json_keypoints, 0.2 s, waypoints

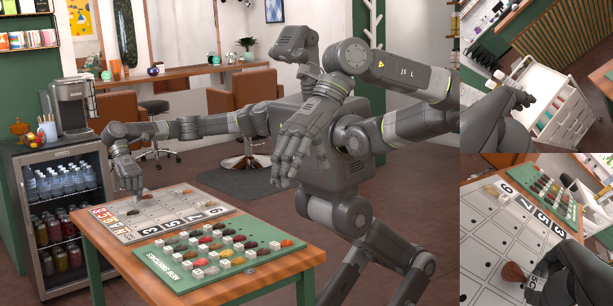R 473 -378 898, 0 0 -100, 0 100 0, 10, tips 15 29 124, 15 62 126, 7 45 63, -10 42 56, -22 41 51. L 440 432 1149, 0 0 -100, -100 0 0, 96, tips 15 12 123, 21 -106 124, 4 -106 125, -13 -107 122, -28 -104 102. Base. Camera 1007 1127 1430, -50 -83 -26, -84 53 -8
{"right": {"points": [473.0, -378.0, 1018.2, 472.7, -392.9, 898.2, 472.8, -363.2, 898.2], "thumb": [14.9, 28.9, 124.4], "index": [15.2, 62.2, 125.6], "middle": [6.8, 45.0, 62.6], "ring": [-9.7, 42.4, 56.0], "little": [-21.8, 41.4, 51.3]}, "left": {"points": [440.1, 432.7, 1268.8, 382.1, 432.4, 1148.9, 498.1, 432.5, 1148.8], "thumb": [15.0, 12.0, 123.1], "index": [21.1, -105.6, 124.2], "middle": [4.0, -106.2, 125.3], "ring": [-12.6, -106.9, 121.5], "little": [-28.2, -104.4, 102.2]}, "base": [0.0, 0.0, 0.000]}

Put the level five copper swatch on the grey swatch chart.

{"right": {"points": [471.4, -379.3, 1009.8, 471.1, -389.3, 889.8, 471.2, -369.3, 889.9], "thumb": [16.3, 46.5, 119.3], "index": [18.3, 44.2, 119.5], "ring": [-9.8, 42.6, 55.7], "little": [-21.4, 41.4, 51.4]}, "left": {"points": [440.0, 432.5, 1268.9, 382.0, 432.2, 1149.0, 498.0, 432.3, 1148.9]}}
